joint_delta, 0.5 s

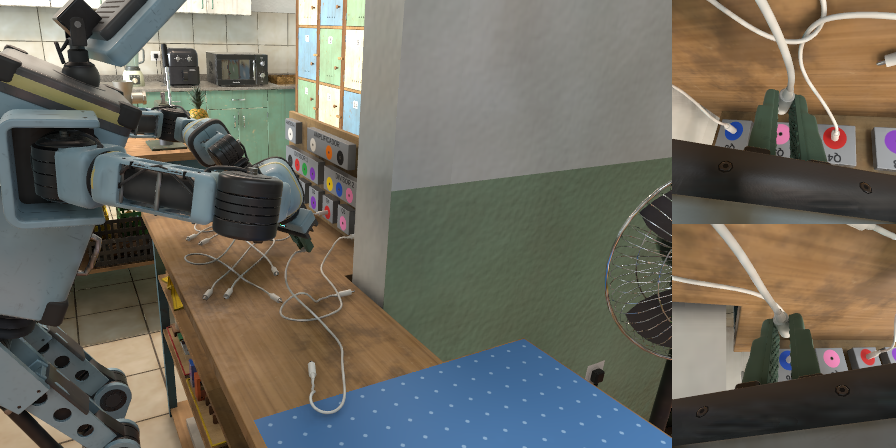R joints 112 51 -100 119 55 -55 51, 531 -162 87, 50 28 -82, -48 88 0, 11. L joints 105 34 -92 114 48 -69 65, 537 68 88, 53 -23 -82, 39 92 0, 12. Torso joints 422. Base. Camera 65 -1217 568, 43 83 -35, 89 -45 3

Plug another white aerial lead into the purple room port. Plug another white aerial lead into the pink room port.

R473245532319436359738489 L487560518429494495532488 B500500500
